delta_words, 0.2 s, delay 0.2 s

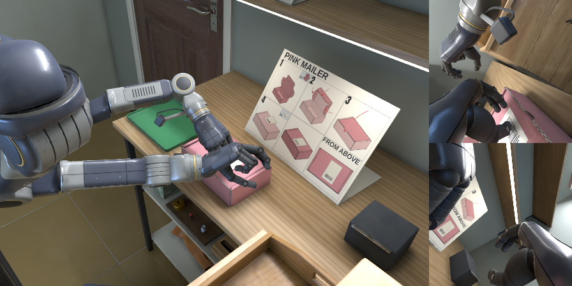R 98 613 632, 84 51 -20, 54 -72 43, 40, tips 15 20 125, 24 74 126, 6 74 125, -10 40 66, -22 39 59. L 16 700 764, 42 90 -11, -30 26 92, 23, tips 16 -28 124, 23 -66 125, 6 -66 125, -10 -40 66, -21 -39 60. Base. Camera 789, 0 63 77, 100 1 0

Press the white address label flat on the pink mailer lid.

R right 0 close 1t500500500i500501500m500500500r500500500l500500500 L left 19 up 30 away 10 tipaway 2 cw 1 open 21t503514501i500490500m500490500r500500500l500500500
